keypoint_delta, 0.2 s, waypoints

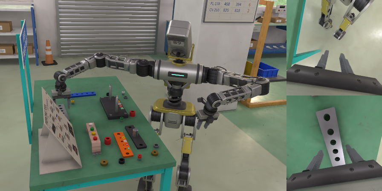R -474 811 1593, 0 100 0, -91 0 -41, 73. L 375 757 1345, -10 94 33, 96 0 30, 36. Base. Camera 861, 2 40 92, 100 -6 0

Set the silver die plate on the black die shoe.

R500519500500500500500500501 L500500500
